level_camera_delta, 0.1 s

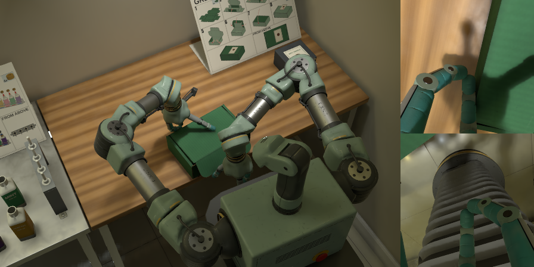R 70 1430 864, 10 99 -5, 90 -11 -43, 57, tips 0 -92 143, 8 4 147, -7 4 147. L -125 1395 1082, 10 98 19, 96 -4 -27, 73, tips 0 117 123, 8 -4 147, -7 -2 147. Base. Camera 2262, -3 80 60, 100 4 0

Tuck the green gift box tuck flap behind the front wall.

R498498502500501501502t500495497i499500501m501500500 L501500499500499499501t500501499i499500499m499497500 B500500500
